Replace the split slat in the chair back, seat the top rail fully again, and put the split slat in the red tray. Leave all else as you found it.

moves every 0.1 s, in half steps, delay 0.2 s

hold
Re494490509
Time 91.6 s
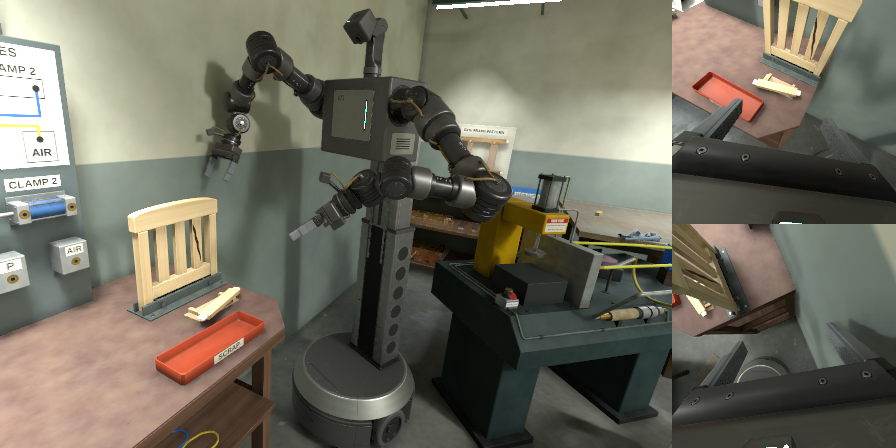C517 R393564584471589464422500562110e437456576 L480577480421561508516508598110e596543475

Re486474522
Re477464534
Re477464536
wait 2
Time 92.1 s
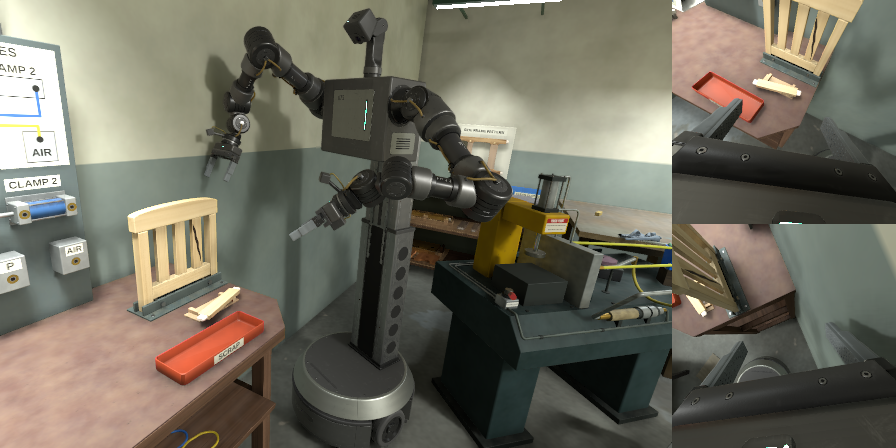C517 R393564584471589464422500562110e435452579 L480577480421561508516508598110e596543475

hold
hold
B500500503
B500500514
B500500531
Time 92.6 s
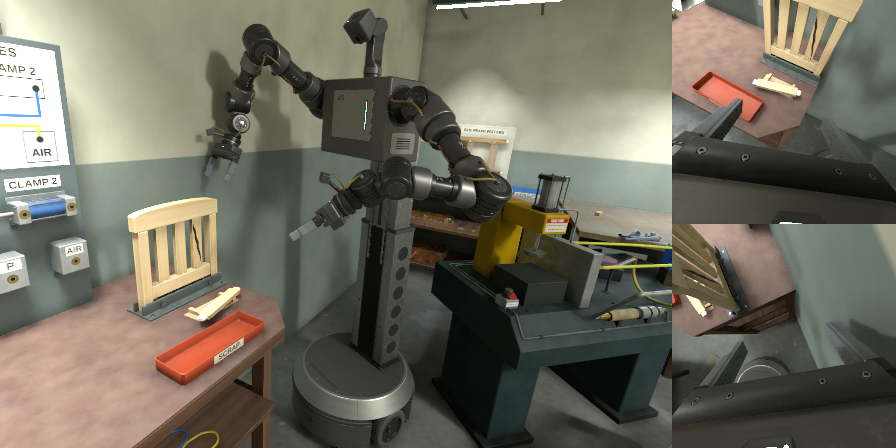C517 R393564584472589464422500562110e433449582 L480577480421561508516508598110e596543475

L504500499 B500500548
R505498495 B500500561
B500500568
R503498496 B500500571
B500500568
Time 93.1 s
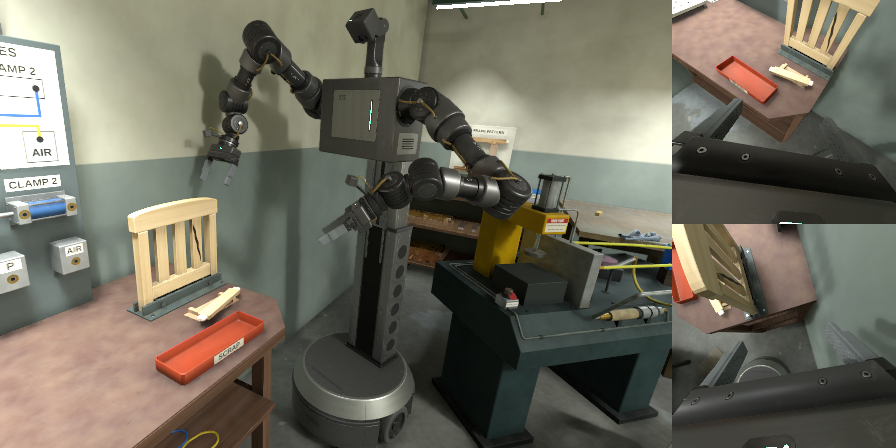C517 R399564562477589460413500550110e437449569 L500577473421561496501508600110e612543483

L500498502 B500500561
B500500549
B500500534
R498500502 L496500501 B500500517
R497502504
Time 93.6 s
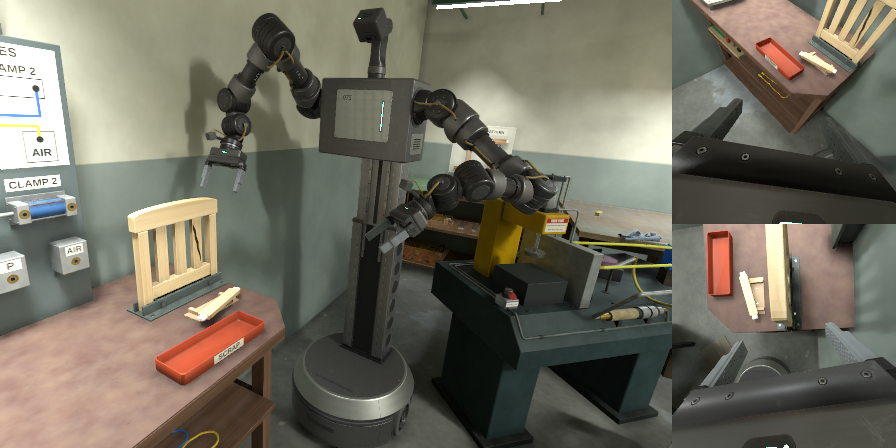C517 R412564533486589457405500530110e450449547 L531577468423561479480508598110e640543503

R495502505 L493500503
hold
hold
hold
R487490483499494506460
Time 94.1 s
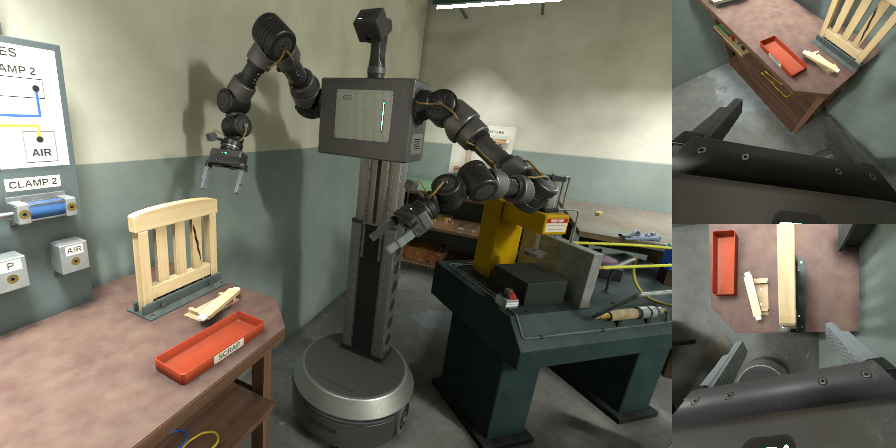C517 R413564531487589456404500529110e451450544 L532577468424561478478508597110e642543506

R468482465498488512460
R444470442494480519460
R431462427493474523460
R421456415493470527465e487498506
R421454413492468529500e481500504
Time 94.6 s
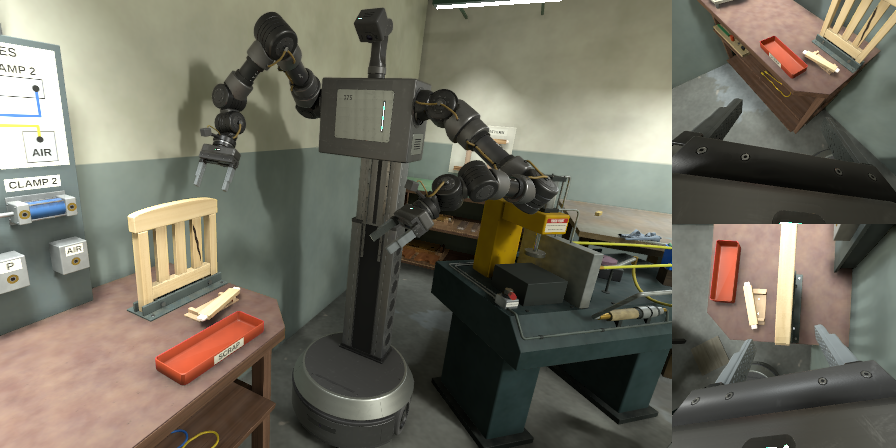C517 R406560524483587453402492519076e452449544 L532577468424561478478508597110e642543506

R423452413492468529500e479504504
R426450418494468529500e482508500
R436446422496470530500e490508500
R447440426498470532500e498504500
R455438428498470532500e500502500
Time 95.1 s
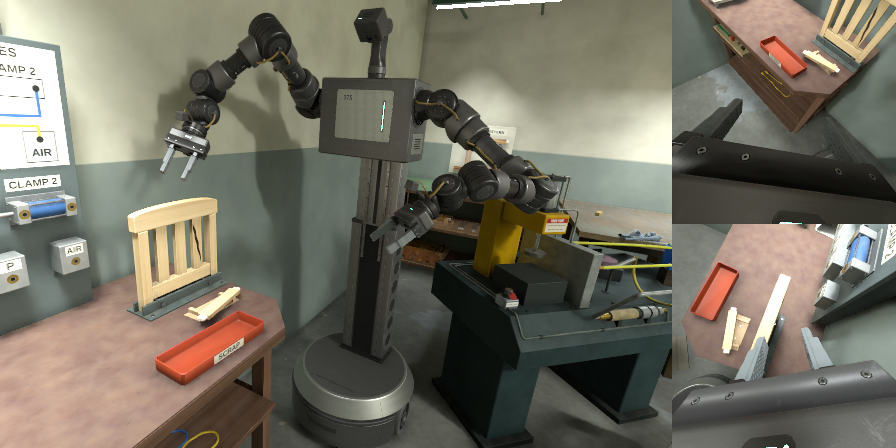C517 R387548503478579443405469494048e448450545 L532577468424561478478508597110e642543506

R457436428500472533500e494504499
R457438430500472531500
R457438430500472533500e491518494
R464440436500472533500e500526488
R476442438502474533500
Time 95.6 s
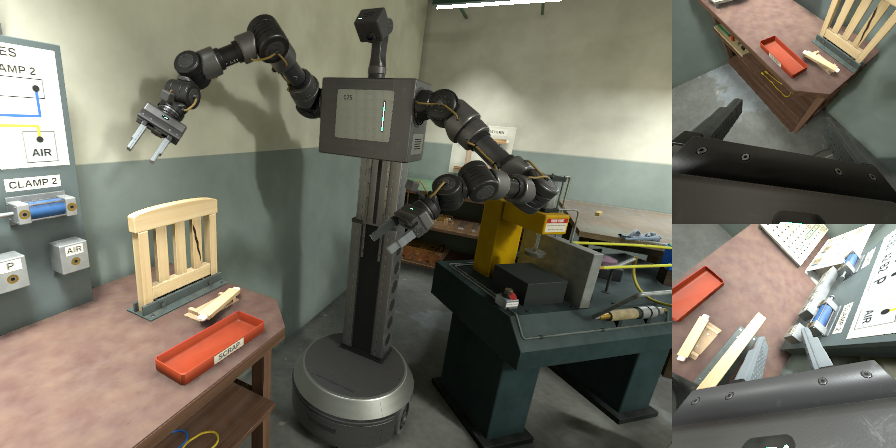C517 R376533485472573437421445472048e446451545 L532577468424561478478508597110e642543506

R485440442504474533500
R487438442503474535500
R485438444503474535500
R485440444503476535500
R488444447503476535500
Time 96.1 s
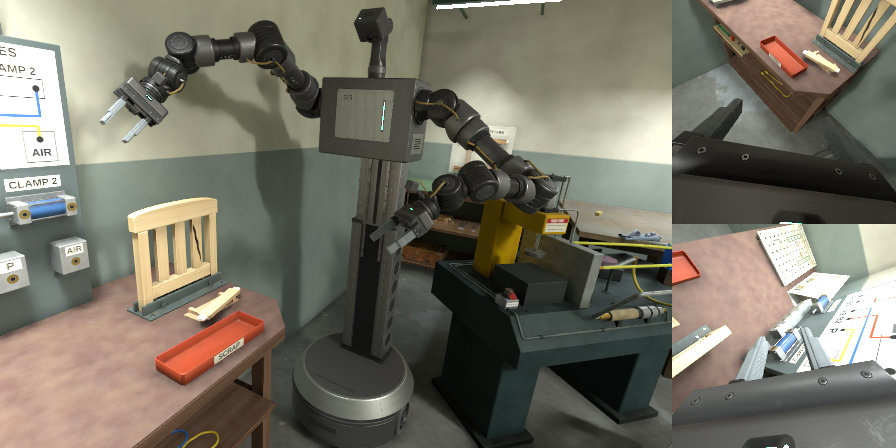C517 R370518470468566432448427455048e446455543 L532577468424561478478508597110e642543506

R494448448503476535500
R500448451505478536500
R503448452505478536500
R505450452505478538500
R503454454505480538500
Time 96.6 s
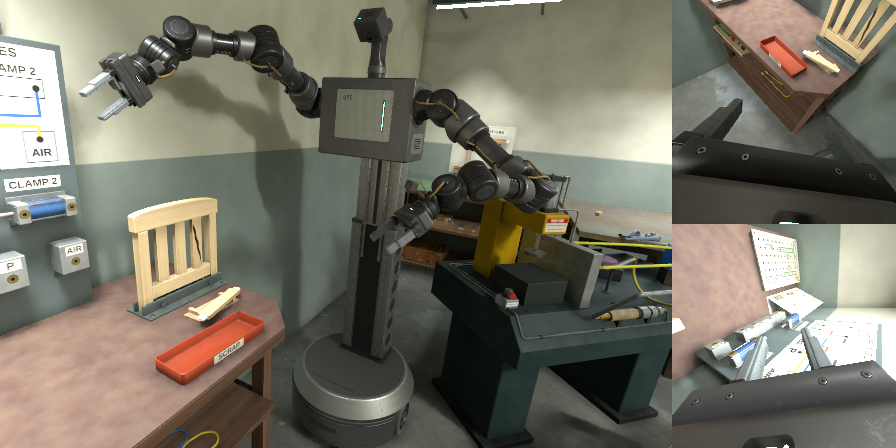C517 R368505457463558428482419444048e444458543 L532577468424561478478508597110e642543506

R505456454505480538500
R509460457505480538500
R510466459505480538500
R512466460505482538500
R512468460505482538500
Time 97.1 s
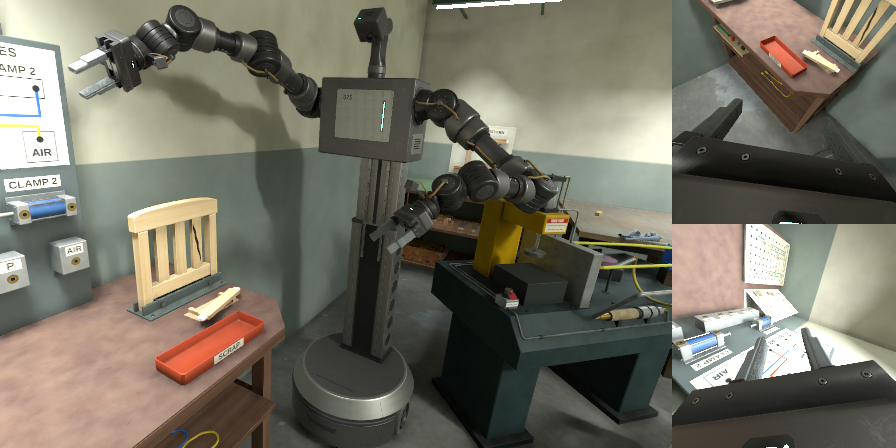C517 R370494445459550423518422440048e443462542 L532577468424561478478508597110e642543506

R512472462503482537500
R511476464502482539500
R513480464502482539500
R513482466502482539500
R512482468502482539500
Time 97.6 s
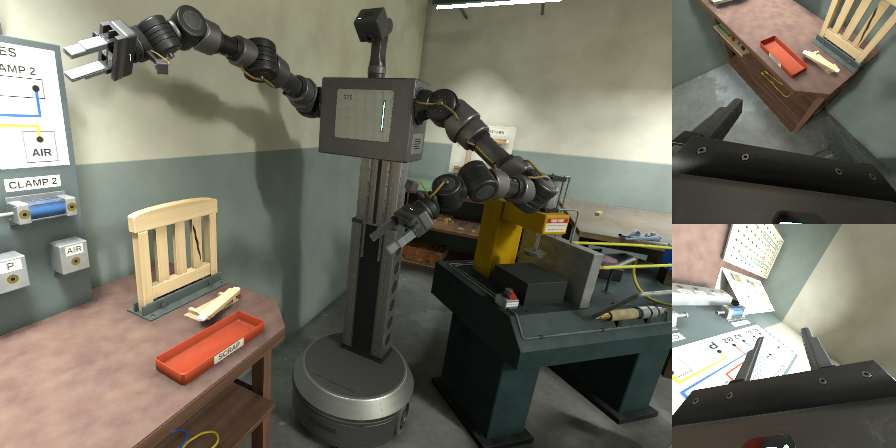C517 R373487436457539418551436443048e441466541 L532577468424561478478508597110e642543506

R510486471502482539500
R509490473502482539500
R507494477500482539500
R506494479500482539500
R506496481502482539500
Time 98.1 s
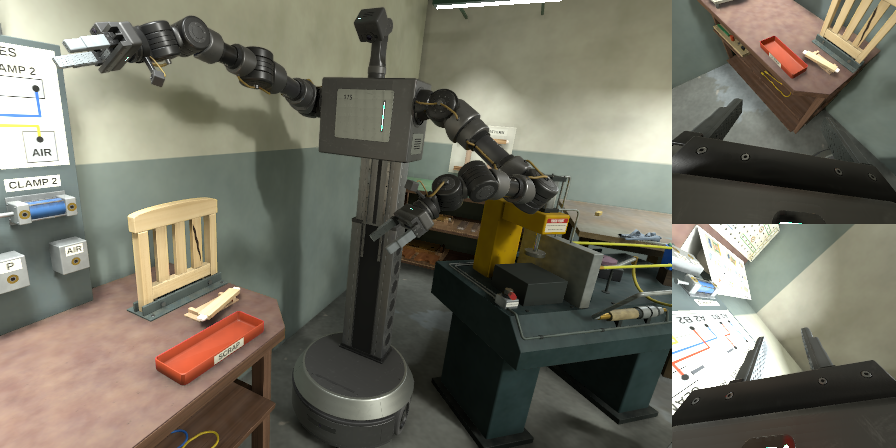C517 R376484428459527413577459451048e439472541 L532577468424561478478508597110e642543506

R505496485502482539500e466516509
R502498490502480539500e471518511
R501494494501482537500e485514505
R505498497504482540500
R506496499504482540500
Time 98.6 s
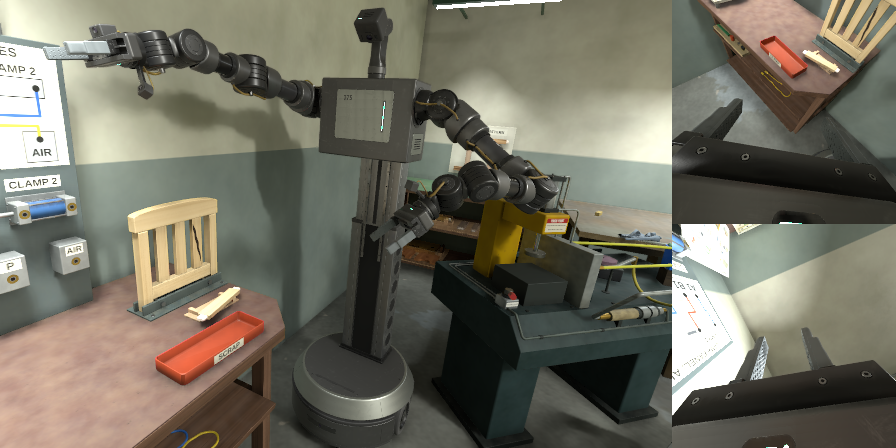C517 R376483424466516407593488464048e434477542 L532577468424561478478508597110e642543506

R508496502504482540500
R507498505503484535500
R503498505504490523500
hold
hold
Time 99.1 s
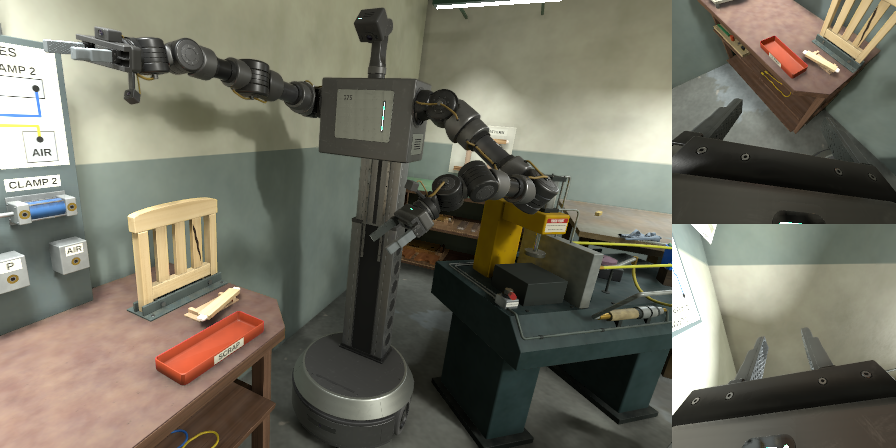C517 R378483425476510404596520478048e436480541 L532577468424561478478508597110e642543506

hold
hold
R507498505501494515500
R513498509504488531500
R520498510504484540500e538522483
R524498511504484540500e536524485
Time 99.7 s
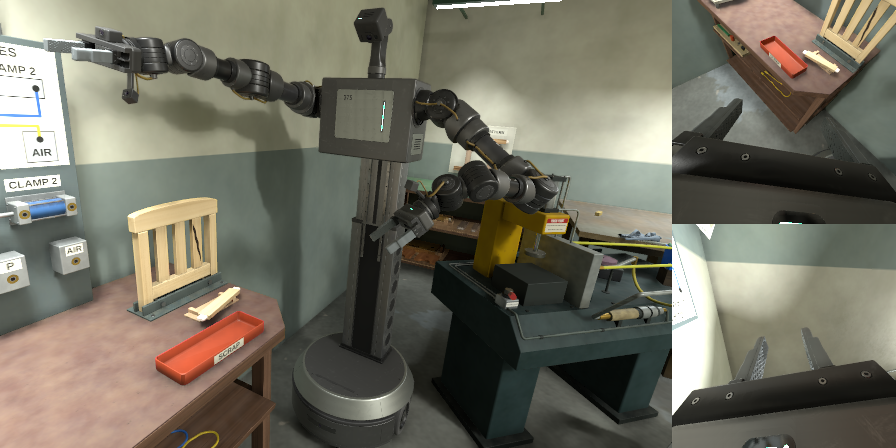C517 R378482425477510403595524480048e437480540 L532577468424561478478508597110e642543506

R530500512502484539500
R536500513502484539500
R547502511500482539500
R555498509499480538500
R564502507497478536500
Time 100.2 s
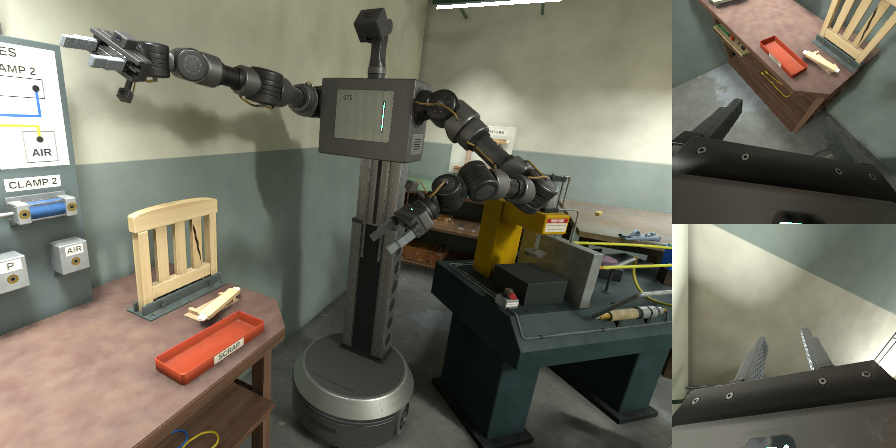C517 R385482428487508401583555494048e447485536 L532577468424561478478508597110e642543506

R568500505495478536500e534550492 Le500498500
R578502505495476536500e521572498
R589506503495474534500e515574505
R597508503495472534500e509560506
R601510504495472534500e507550507
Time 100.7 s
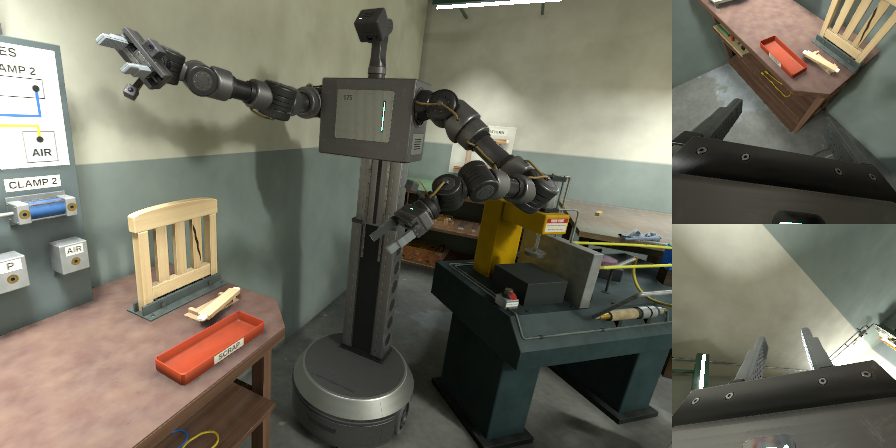C517 R401482429503504400562579506048e456496534 L532577468424561478478508597110e642543506

R605512505495472534500e505542507
R605516506495474534500e505538505
R605520506495474534500e505534507
R604522508497474534500e503530507
R604524510497474534500e503526505
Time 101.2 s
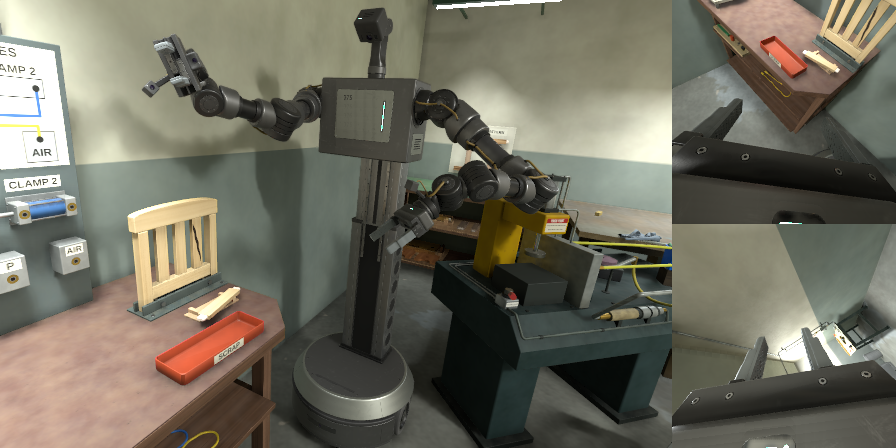C517 R425485430524506403534593514048e459508535 L532577468424561478478508597110e642543506

R603528514497476534500e501530506
R601532516497476534500e496530509
R600534518499476536500e490528510
R598538521499476536500e486526509
R595544525497476536500e486530511
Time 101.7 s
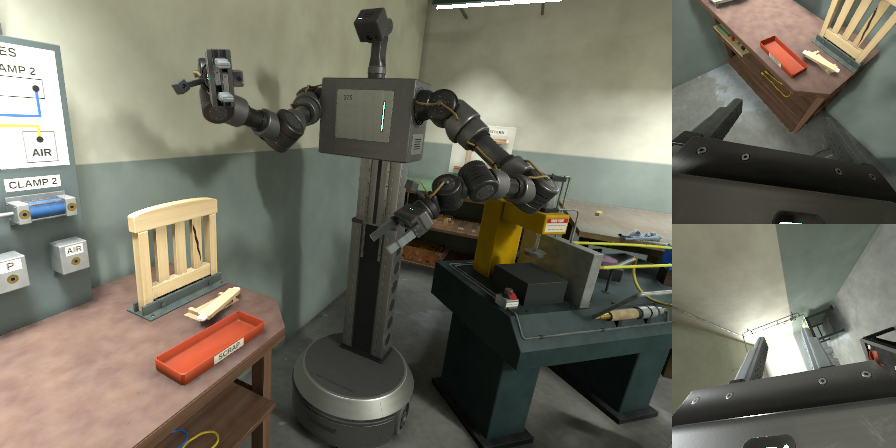C517 R451491433540514409502599516048e460516537 L532577468424561478478508597110e642543506

R592546528497476536500e483530513
R590548528497476536500e481526513
R588548532497476536500e477524514
R583550533497478536500e473520515
R576554538497478536500e468520516
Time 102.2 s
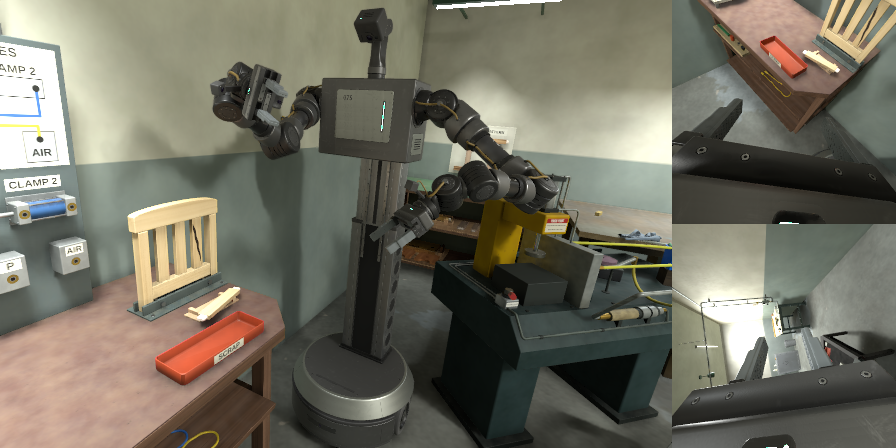C517 R474502439550527418467594511048e458523540 L532577468424561478478508597110e642543506

R571554541495478536500e462514515
R569558542495476536500e463510513
R567558542495476534500e463502511
R563558543495476534500e464496509
R558558546495476536500e468494508
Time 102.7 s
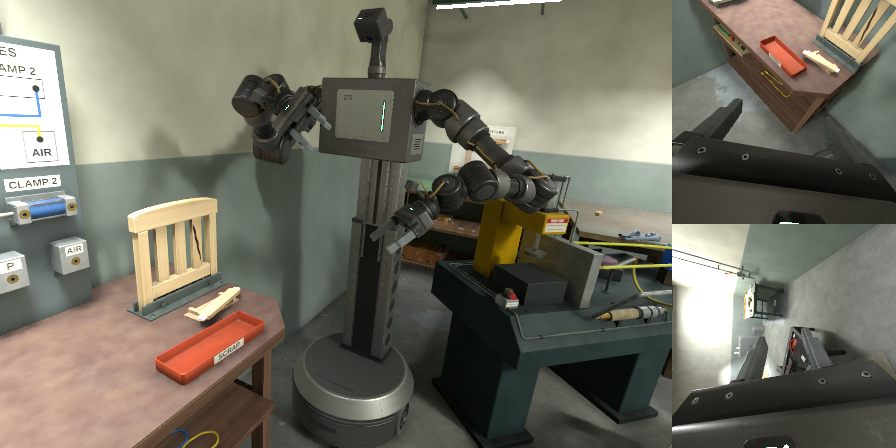C517 R494515448553541426439579499048e451528543 L532577468424561478478508597110e642543506

R551558549495476536500e474496507
R547558552493476535500e478496506
R545558552493476535500e489502506
R543558551493476535500e491498502
R540558553493476533500e490492500
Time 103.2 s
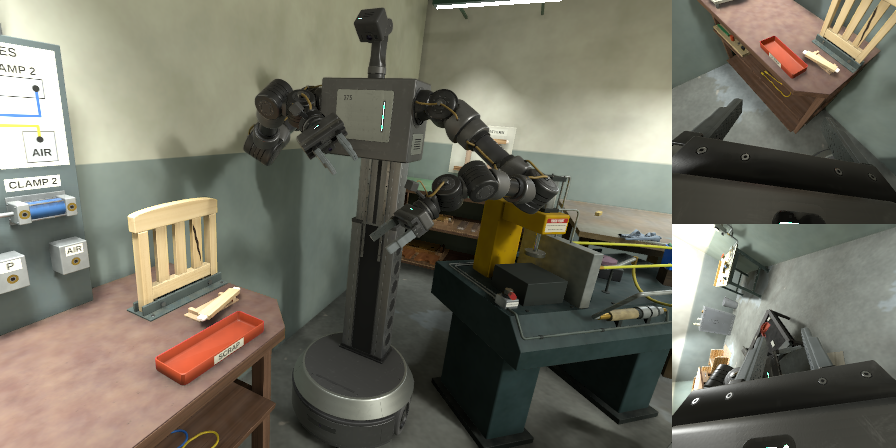C517 R508529459553554434420557482048e444528546 L532577468424561478478508597110e642543506

R534558554493474533500e487494502
R526556556493474533500e484488501
R519554557491474533500e485488501
R517556558491474533500e485488501
R515554556492474531500e488486500
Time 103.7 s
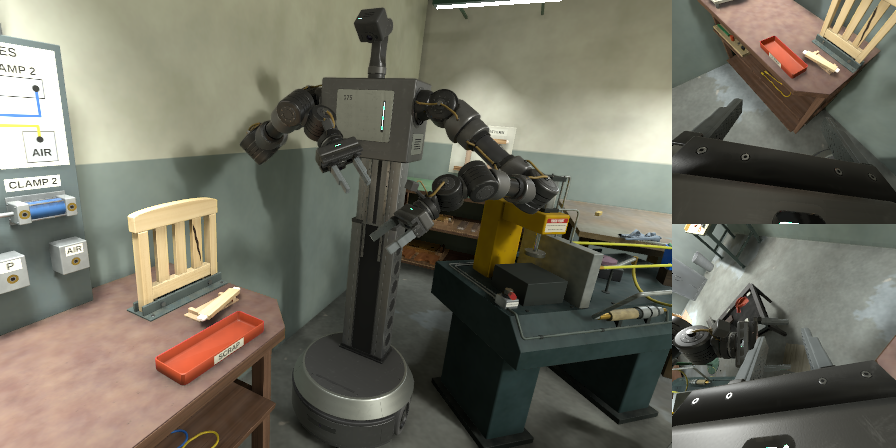C517 R517544472548565441413530462048e441527546 L532577468424561478478508597110e642543506

R514548552494476529500e493484496
R512542543495480526500e499490496
R508530530497486518500e501492496
R506520520498492512500e499490496
R502506509499496506500
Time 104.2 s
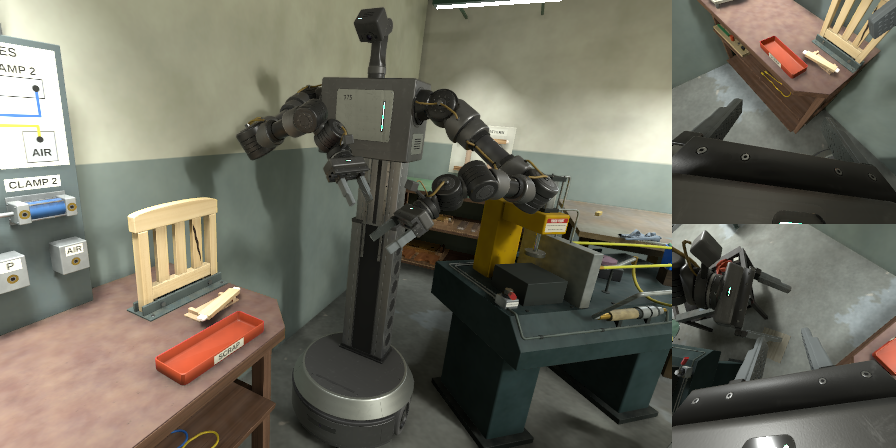C517 R521556485542573446418505443048e438524546 L532577468424561478478508597110e642543506

R501502504
hold
hold
L503498496504494499460
L506494491509486498460
L511490484513476496460
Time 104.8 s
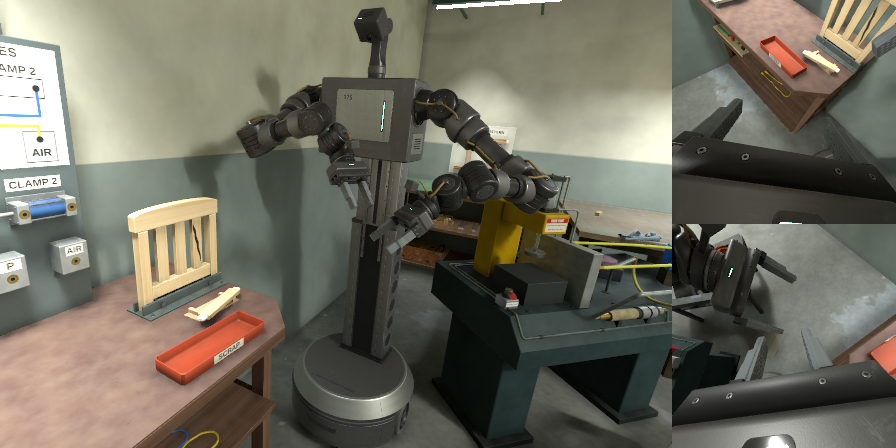C517 R522559487540574446420500440048e438523546 L532577468424561478478508597110e642543506

L514488480515470495500
L514486478517466495500
L515486476519466496500
L517486477520464494460
L517486477520464494460
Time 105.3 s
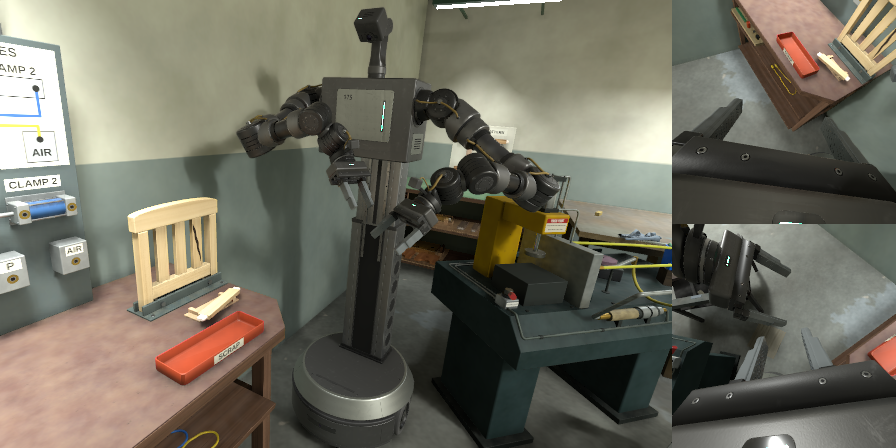C517 R522559487540574447420500440048e439523546 L535575464431566470459499591109e641541503

L516486479520464494467
L516486479522464494500
L518486479522464494500e474462454
L518488479520464494500e479448451
L518488479520464494500e479438451
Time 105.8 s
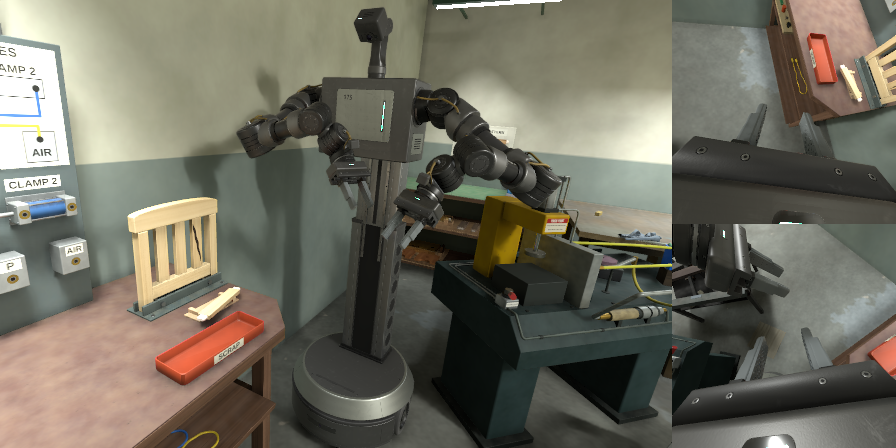C517 R522559487540574446420500440048e439523546 L539571458444574463434487574047e636536495

L516486479520464494500e479438453
L518486481522464494500e474436456
L518486481522464494500e473440460
L518486481522464494500e472440464
L518486483520464494500e474440468
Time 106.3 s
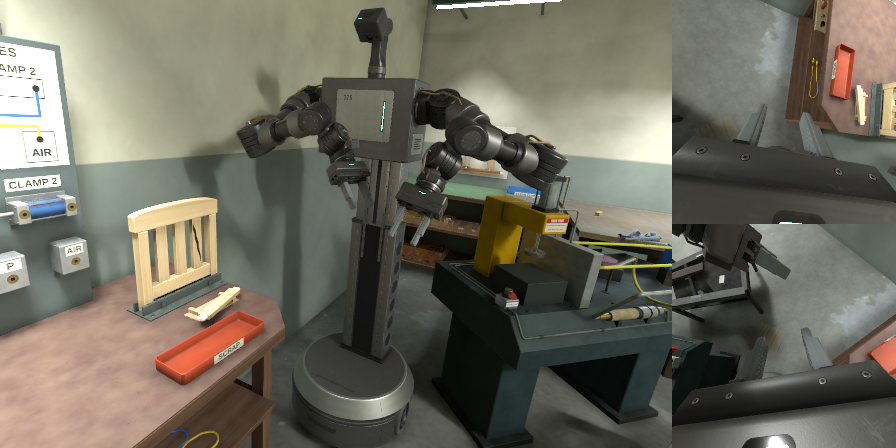C517 R522559487540574446420500440048e439523545 L543568453460583462414480548047e630522484

L518486483520464494500e475434471
L518484483520464494500e477428473
L518484481522464494500e476432477
L518484483519464496500e479436482
L516486483519464496500e478442486
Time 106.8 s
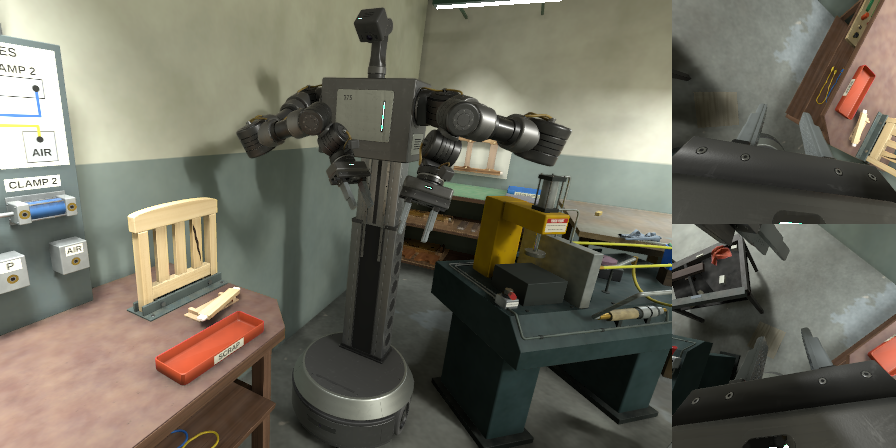C517 R522559487540574447420500440048e439523545 L548565449475591467403479516047e624506476

L516486483520464494500e474442485
L515484485522466494500e472446486
Re500500500 L517486485522464494500e473452491
L515482485520464494500e475450491
L517486485520466494500e473458493
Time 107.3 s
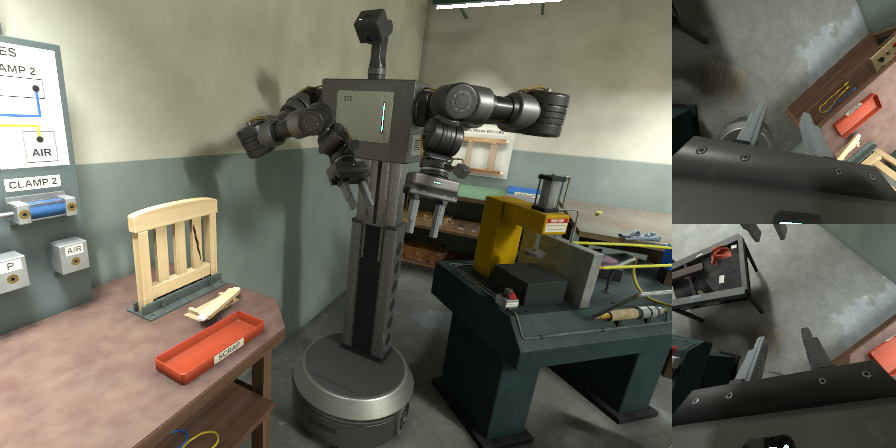C517 R522559488540574447420500440048e439523545 L552562444488597477403484482047e618492472

L515484487520466494500e469456494
L513486486519466496500e473464495
L511486488517468495500e472464497
L510488490513474496500e476470497
L507492493509482496500e480480498
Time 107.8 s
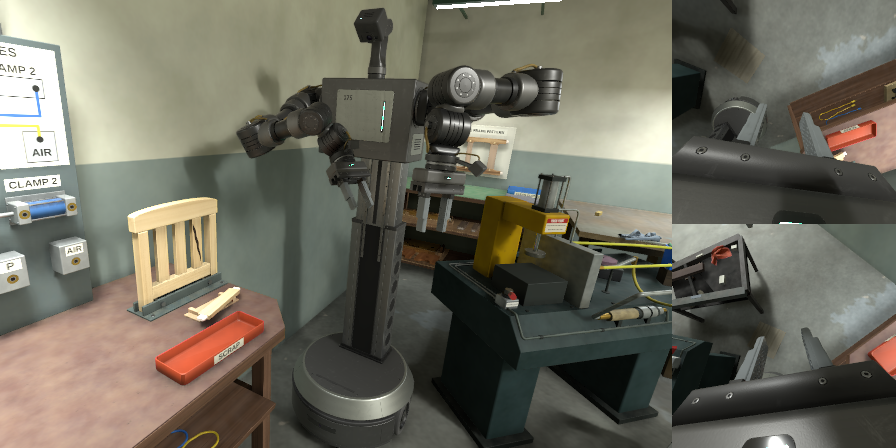C517 R522559487540574447420500440048e438523545 L556558440497600492412493452047e611481471

L505492495507490497500e488482500
L502498498504496499500
hold
L500500500
hold
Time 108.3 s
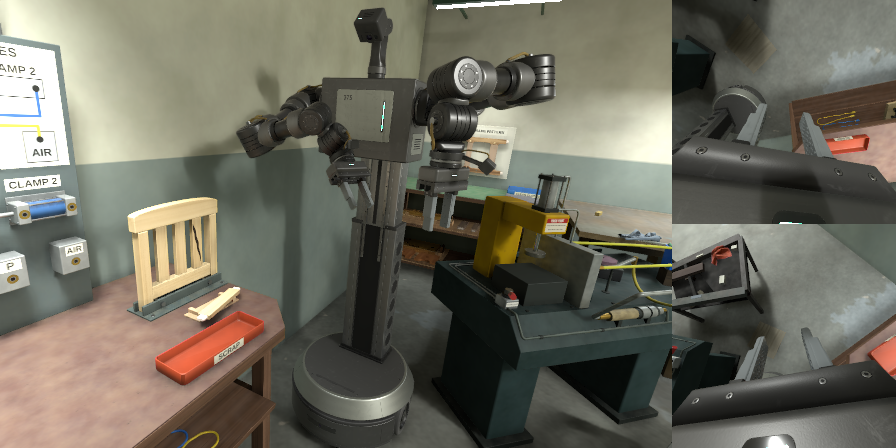C517 R522559487540574447420500440048e438523545 L558556439500600500420500440047e607476470

hold
B502500503
B506500512
B513500526
L503502496500498500500 B521501540
R503502495 B528501552
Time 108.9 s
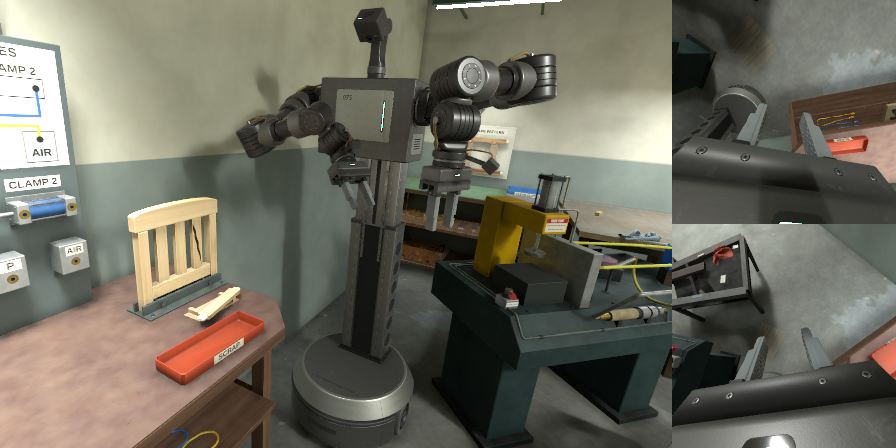C517 R523558486541574447421500438048e439523543 L560555438500600500421500438047e608476470

L505504495 B533502561
B536502568
R502500500 B540503575
R504500503500498500500 L502498502 B542503578
B542503578
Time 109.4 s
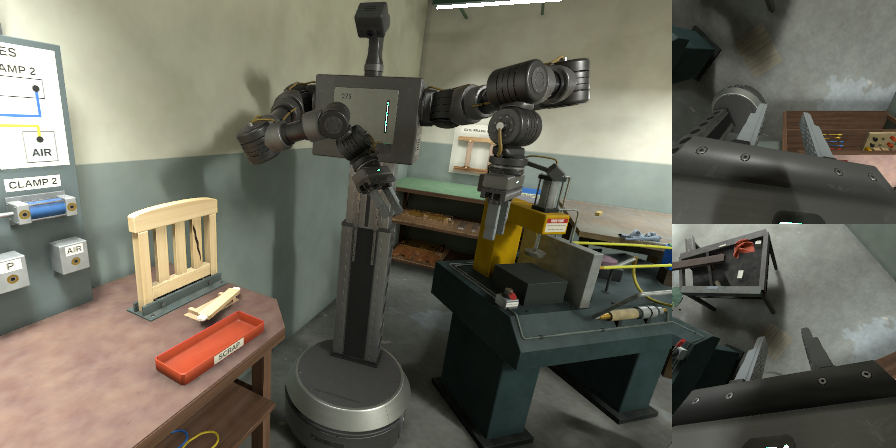C517 R543559470551574457436500423048e447523512 L590556431500600500437500423047e628476473

B540503576
B538503571
B535502564
B530502555
B524501545
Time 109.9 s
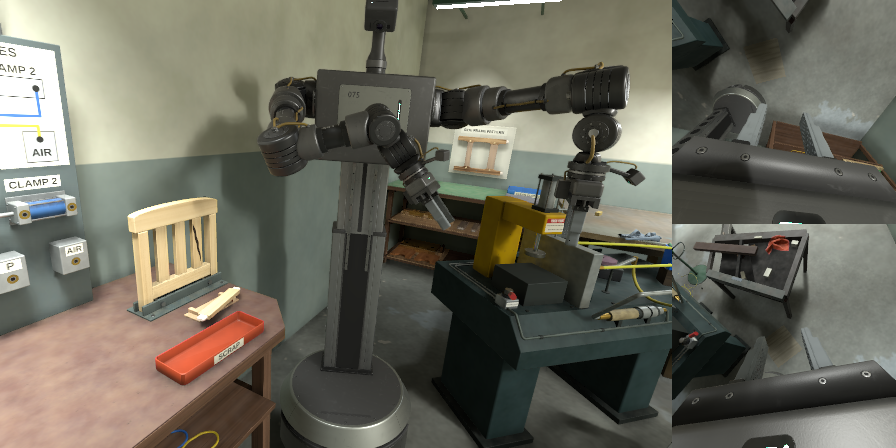C517 R574559457561574474460500408048e470523471 L629556432500600500460500408047e654476483

R496498501 L495498503 B517501533
B510501519
L494496501
R493496503500502500500 L494496501 B500501496
B500501489
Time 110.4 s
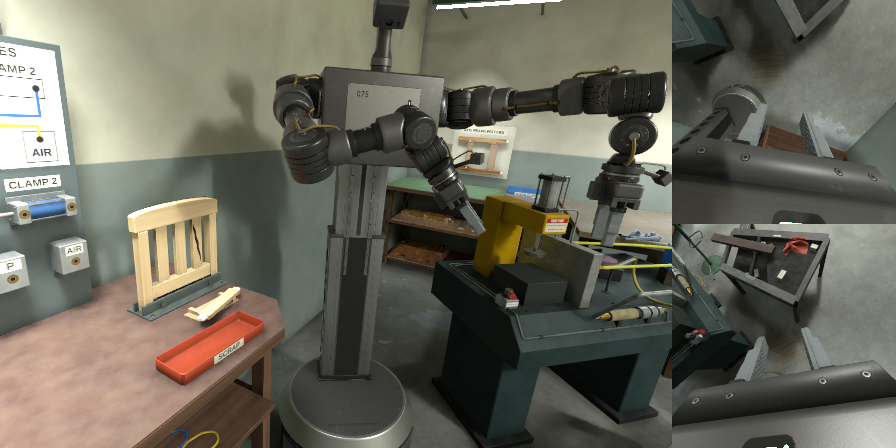C517 R588559454564575481472500404048e486523452 L646556436500600500472500404047e667476491

B500501482
B500501476
L499502496500502500500 B500501470
B500501464
B500501457
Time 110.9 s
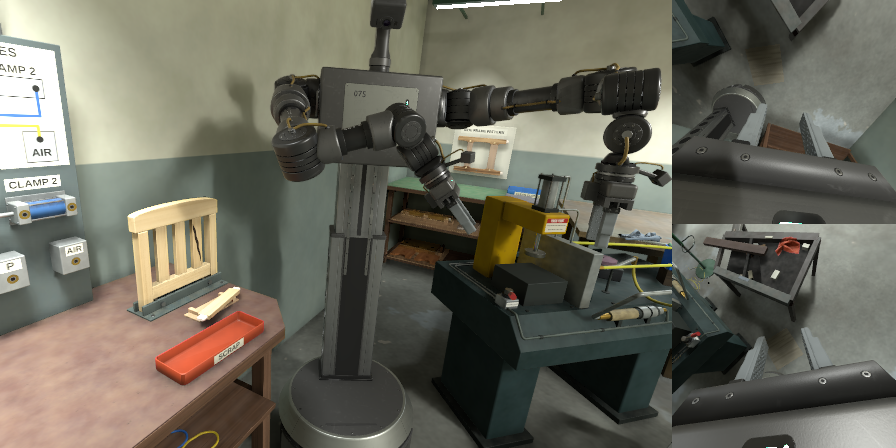C517 R581559451563575477466500406048e481522454 L638556430500600500466500406047e663476485

B500501452
R496500501 B500501447
B500501442
R498500500 L498500500 B500501436
B501501432
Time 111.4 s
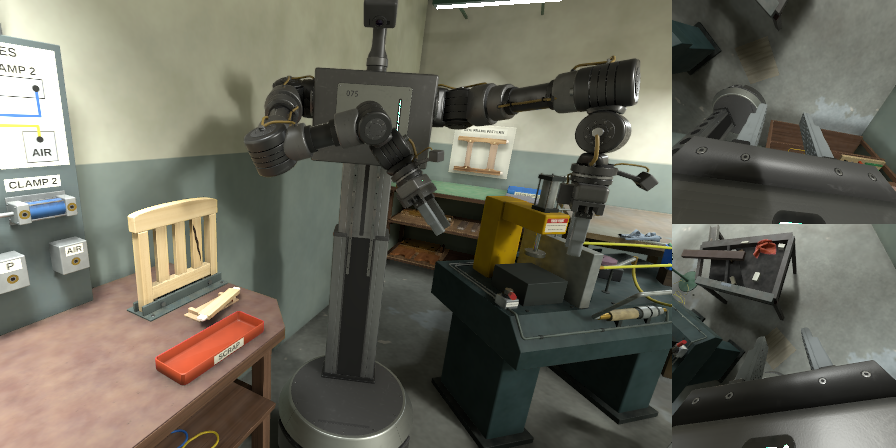C517 R562559444558575467451500413048e464522463 L614556413500600500450500413047e649476465

B501501429
B500501424
L498498500 B500501421
B501501418
B501501417
